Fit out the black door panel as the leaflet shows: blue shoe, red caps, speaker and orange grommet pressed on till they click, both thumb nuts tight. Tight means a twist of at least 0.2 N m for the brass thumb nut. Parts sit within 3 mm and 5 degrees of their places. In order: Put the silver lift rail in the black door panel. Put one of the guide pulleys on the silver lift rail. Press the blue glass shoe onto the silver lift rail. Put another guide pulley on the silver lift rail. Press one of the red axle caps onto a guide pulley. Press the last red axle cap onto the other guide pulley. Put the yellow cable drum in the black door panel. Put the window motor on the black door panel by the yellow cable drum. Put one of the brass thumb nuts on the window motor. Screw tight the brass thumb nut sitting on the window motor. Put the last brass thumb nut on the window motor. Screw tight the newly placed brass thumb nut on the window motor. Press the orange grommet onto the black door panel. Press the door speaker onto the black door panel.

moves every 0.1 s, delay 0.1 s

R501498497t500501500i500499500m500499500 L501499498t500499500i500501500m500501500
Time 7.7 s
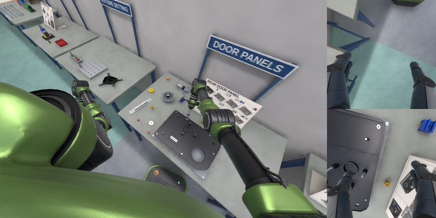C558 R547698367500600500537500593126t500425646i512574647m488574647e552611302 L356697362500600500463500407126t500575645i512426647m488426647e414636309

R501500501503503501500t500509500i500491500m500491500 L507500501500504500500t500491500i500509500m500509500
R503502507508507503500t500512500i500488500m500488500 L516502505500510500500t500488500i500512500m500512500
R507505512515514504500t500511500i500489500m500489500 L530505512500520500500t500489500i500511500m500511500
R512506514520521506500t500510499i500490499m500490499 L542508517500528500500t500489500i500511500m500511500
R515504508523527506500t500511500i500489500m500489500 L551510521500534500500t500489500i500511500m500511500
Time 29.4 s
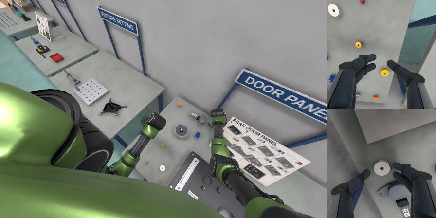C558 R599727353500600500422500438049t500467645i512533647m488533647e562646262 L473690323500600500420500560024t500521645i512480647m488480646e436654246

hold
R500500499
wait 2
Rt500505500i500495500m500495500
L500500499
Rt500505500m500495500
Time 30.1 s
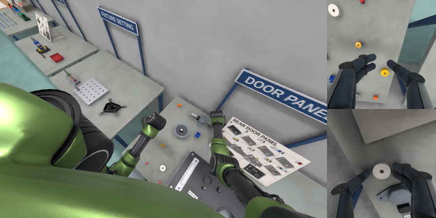C558 R599728354500600500422500438043t500470645i512530647m488530647e563646263 L473690323500600500420500560024t500521645i512480647m488480646e436654246

Rt500505500i500495500m500495500
Rt500505500i500495500m500495500
Rt500505500i500495500m500495500
Rt500500501i500499500m500495500
Rt500504499i500497499m500497499
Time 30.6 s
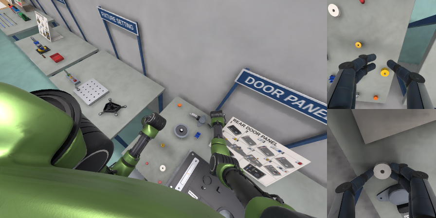C558 R599728354500600500422500438035t500474646i512526647m488525647e563646263 L473690323500600500420500560024t500521645i512480647m488480646e436654246

Rt500512496i500491498m500491498
Rt500520492i500485495m500486495
R500494499t500521492i500483495m500484495
R500483499i500482495m500483495
R499469500
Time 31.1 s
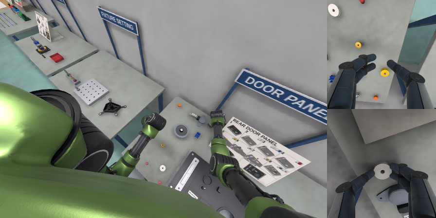C558 R599727353500600500422501438031t500477644i512526646m488524646e562647262 L473690323500600500420500560024t500521645i512480647m488480646e436654246

R496458501500502500500
R484458506499511501500
R464469513498524503500
R446483522498537505500
R433497528498546506500
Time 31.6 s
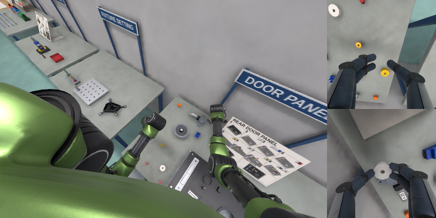C558 R587714358497600500408497461031t500477644i512525646m488524646e559645265 L473690324500600500420500560024t500521645i512480647m488480646e436654246

R430504528499550506500
R432506525499552506500
R441504516501552506500
R451500508502553505500
R464497497503553505500 L500499498
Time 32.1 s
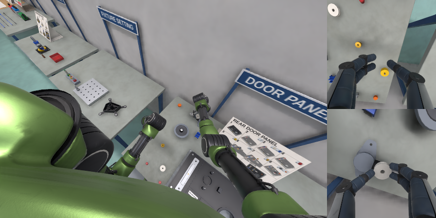C558 R564716366490599504404489524031t500477644i512525646m488524646e552632285 L473690323500600500420500560024t500521645i512480647m488480646e436654245

R475494488503553505500
R487491479505553507500
R499488470507553508500
R507486463512553509500
R512484458516552510500
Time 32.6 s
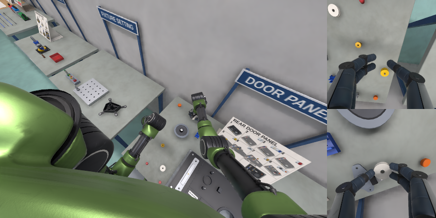C558 R558712359491597521446477581031t500477644i512525646m488524646e552639276 L473690323500600500420500560024t500521645i512480647m488480646e436654245

R513483455519552509500
R513482455519552508500
R513483455516552507500
R513483457512551508500
R512483457507551509500
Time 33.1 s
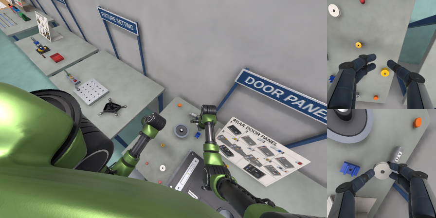C558 R564706343506589545514454588031t500477644i512525646m488524646e554653247 L473690324500600500420500560024t500521645i512480647m488480646e436654246

R509484456504550511500
R505486453500550513500
R501488450497550514500
R496489447493551515500
R491491444490551516500
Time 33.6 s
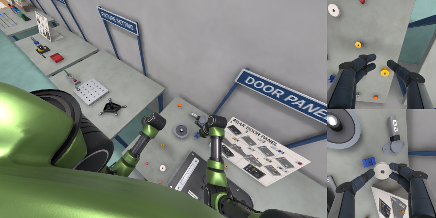C558 R566700324520591536574462555031t500477644i512525646m488524646e553656230 L473690324500600500420500560024t500521645i512480647m488480646e436654246

R485494440487552518500
R480496437486552519500
R476498433486552520500
R474499431489552519500
R473502431492551516500
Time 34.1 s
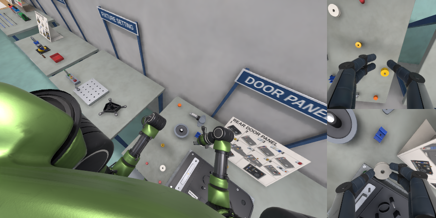C558 R558699298511599506599490493031t500477644i512525646m488524646e548656211 L473690324500600500420500560024t500521645i512480647m488480646e436654246

R474507435496548513500
R479512448498538509500
R487517468500523505500
R494517485
R498515496
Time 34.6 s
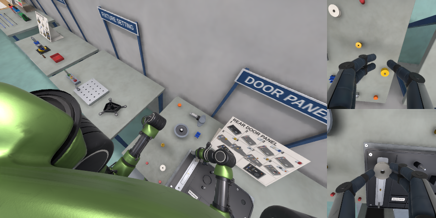C558 R551704280500600500585501448031t500477644i512525646m488524646e541649189 L473690324500600500420500560024t500521645i512480647m488480646e437654247

R500510500
R500506500
hold
R500501499
hold
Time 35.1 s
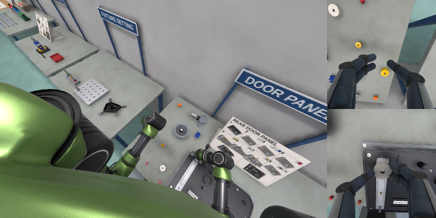C558 R551706280500600500585500448031t500477644i512525646m488524646e541649188 L473690324500600500420500560024t500521645i512480647m488480646e436654247

hold
hold
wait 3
R499504500499501498500
R499508500498501495500
R499511500
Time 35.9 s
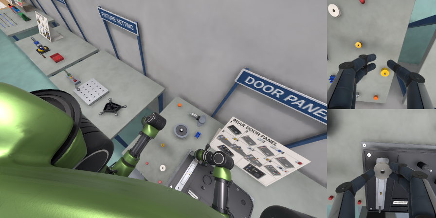C558 R551707280501600500585499448031t500477644i512525646m488524646e542649188 L473690324500600500420500560024t500521645i512480647m488480646e436654247

R499511500
R500511500
R500512499
R500514499
R500515499500500500500
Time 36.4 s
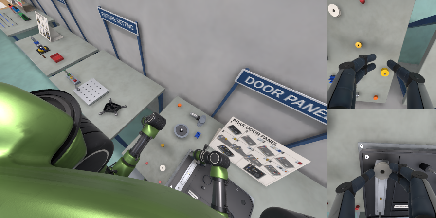C558 R551712280504600499585496447031t500477644i512525646m488524646e543649188 L473690324500600500420500560024t500521645i512480647m488480646e436654246

R500511499
R500506500t500518494i500482494m500483494
hold
hold
Rt500514496i500486496m500487496 Lt500504500i500496500m500496500
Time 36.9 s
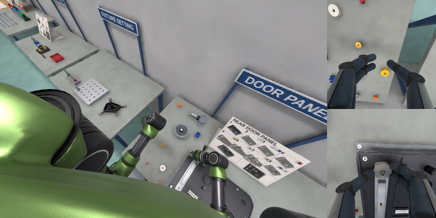C558 R551715280504600498585496447031t500477644i512525646m488524646e543650188 L473690324500600500420500560024t500521645i512480647m488480646e436654247

Rt500505499i500495499m500496499 Lt500513500i500488500m500487500
R500499500t500499500i500501500m500501500 Lm500488500
Rt500498500i500502500m500502500
R500498499t500497500i500503500m500503500
R500496499t500497500i500503500m500503500
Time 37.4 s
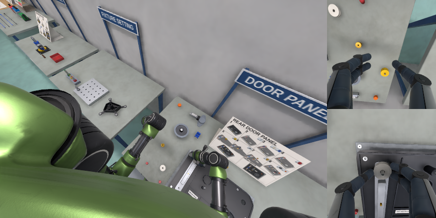C558 R551715280504600498585496447036t500474645i512528647m488527646e543650188 L473690324500600500420500560048t500533646i512468647m488468646e436654246

R500487499
R500478501500497500500t500497500i500501500m500502500
R501477506500485500500
R502484511500471499500t500498500
R504492515501458498500t500498501
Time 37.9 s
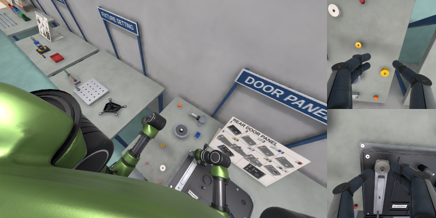C558 R551708282505600500593495464042t500470645i512530647m488529646e543651191 L473690324500600500420500560049t500534646i512468647m488468646e436654247

R505498517502452496500
R505500518503449494500
R504501518506449491500
R504501518509448488500
R504501517512449487500
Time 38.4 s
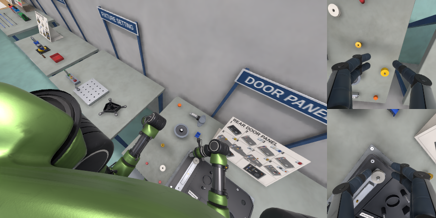C558 R553708289513598514593484532044t500469646i512530647m488529646e547654202 L473690324500600500420500560049t500534646i512468647m488468646e436654246

R504501516513449486500
R504501516513449486500
R505501517511449486500
R505501517509450487500
R506501518507450488500
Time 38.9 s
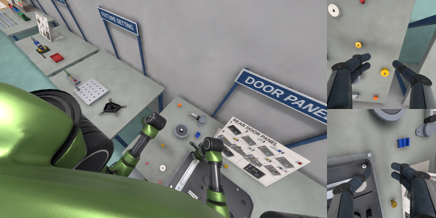C558 R555709296513592537552462576044t500469646i512530647m488529646e550655203 L473690324500600500420500560049t500534646i512468647m488468646e436654246

R505501518504451488500
R506501518502451488500
R506501518499451487500
R506501519497451487500
R505500519494451487500
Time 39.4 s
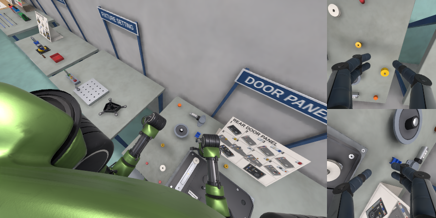C558 R558709304499590544486457589044t500469646i512530647m488529646e551656209 L473690324500600500420500560049t500534646i512468647m488468646e436654246

R505500520491450488500
R505500520488450488500
R505500520485450488500
R505500520483449487500
R505500520483449487500
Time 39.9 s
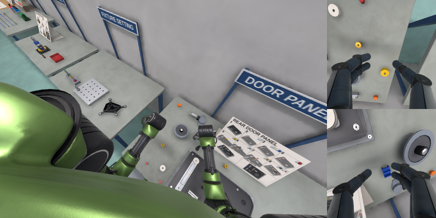C558 R559710312490597524425477562044t500469646i512530647m488529646e551656224 L473690324500600500420500560049t500534646i512468647m488468646e436654246

R505500520484449487500
R505501520488449488500
R504501519491448490500
R505501519495448492500
R505500518497448495500
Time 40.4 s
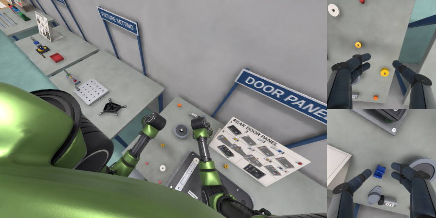C558 R562710320497600501400497498044t500469646i512530647m488529646e551656232 L473690324500600500420500560049t500534646i512468647m488468646e436654246

R505500518499448497500
R505500518500449498500
R505501517501451499500
R505501516502455500500
R504506511502467500500
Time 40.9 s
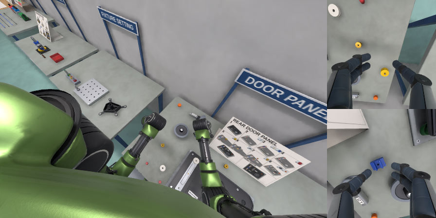C558 R564711328500600499429499430044t500469646i512530647m488529646e551656230 L473690324500600500420500560049t500534646i512468647m488468646e436654246

R503510507502479500500
R501511502
R500508501
hold
R500502499500499500500
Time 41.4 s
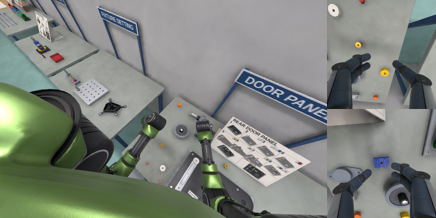C558 R564714330500600500438500421044t500469646i512530647m488529646e551656229 L473690324500600500420500560049t500534646i512468647m488468646e436654246

hold
R500500499
hold
hold
R500506498
R500514498501500501500
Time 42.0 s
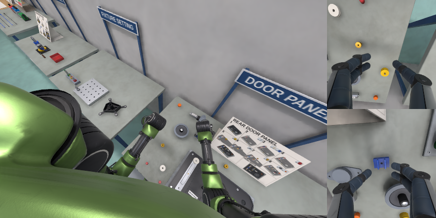C558 R564715330500600500439500421044t500469646i512530647m488529646e551656229 L473690324500600500420500560049t500534646i512468647m488468646e436654246

R501520497
R501522497
R501520498
R500518498
R500511499
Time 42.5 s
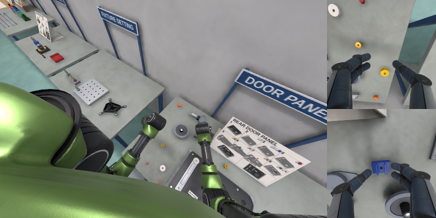C558 R565724329499600500439500421044t500469646i512530647m488529646e551656229 L473690324500600500420500560049t500534646i512468647m488468646e436654246

hold
hold
hold
Rt500505500i500496500m500496500
Rt500506500i500495500m500495500
Rt500506500i500495500
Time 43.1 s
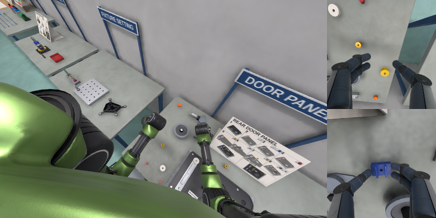C558 R565725329500600500439500421036t500473646i512526647m488526646e551656229 L473690324500600500420500560049t500534646i512468647m488468646e436654246

Rt500506500i500495500m500495500
Rt500506500i500495500m500495500
Rt500506500i500495500
Rt500504498i500497499m500498499
Rt500512495i500491497m500491497
Rt500520492i500485495m500485495
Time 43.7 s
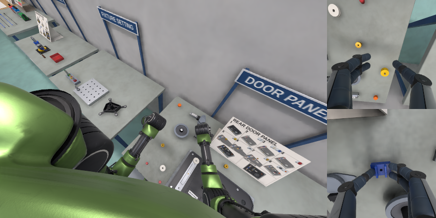C558 R565724329500600500439500421030t500477646i512524647m488524647e552656229 L473690324500600500420500560049t500534646i512468647m488468646e436654246

Rt500523490i500482494m500483494
R500499499
R500490499
R499479498
R494466493500501500500t500522491
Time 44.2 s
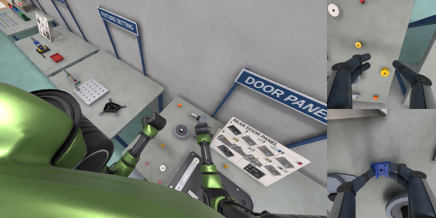C558 R565722329499600500439500421030t500477645i512524647m488524647e551656229 L473690324500600500420500560049t500534646i512468647m488468646e436654246

R488458485500503500500
R476457471500506500500
R467460460500508500500
R462465453499510500500
R462469454499510500500
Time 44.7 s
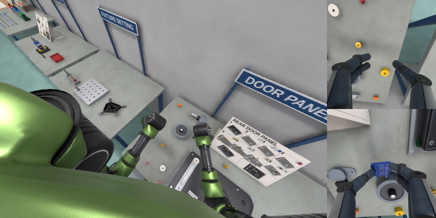C558 R555706318500600501433501426030t500477645i512524647m488524647e552656219 L473690324500600500420500560049t500534646i512468647m488468646e436654246

R469476461499508500500
R476482471499506500500
R486490482
R493495491499502500500
hold
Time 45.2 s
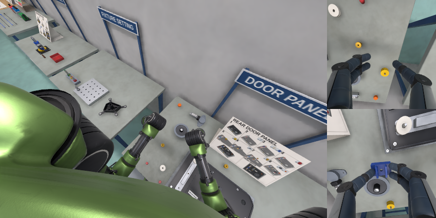C558 R546699307500600500427500431030t500477645i512524647m488524647e554656212 L473690324500600500420500560049t500534646i512468647m488468646e436654246

hold
hold
B497498500
B487493500
B473486501
B460480501
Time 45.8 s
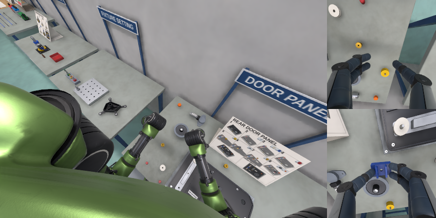C558 R546700306500600499427500432030t500477645i512524647m488524647e554656207 L473690322500600499420501560049t500534646i512468647m488468646e437654241

B451475501
B446473501
R501499498 B446473501
B452476501
B462480501
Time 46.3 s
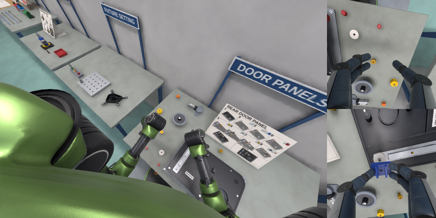C558 R546699308500600500427500432030t500477645i512524647m488524647e554656212 L472689324500600500420500560049t500534646i512468647m488468646e436654246

B475487501
B489494500
hold
hold
hold
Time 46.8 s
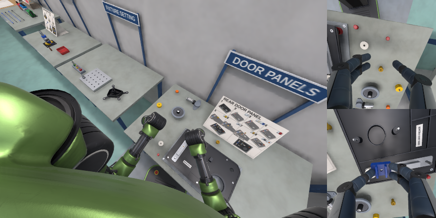C558 R546699308500600500427500432030t500477645i512524647m488524647e554656213 L473690324500600500420500560049t500534646i512468647m488468646e436654247

hold
hold
hold
hold
hold
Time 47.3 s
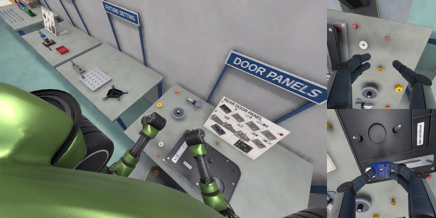C558 R546699307500600500427500432030t500477645i512524647m488524647e554656213 L473690324500600500420500560049t500534646i512468647m488468646e436654247

hold
hold
hold
hold
R490498494500498500500
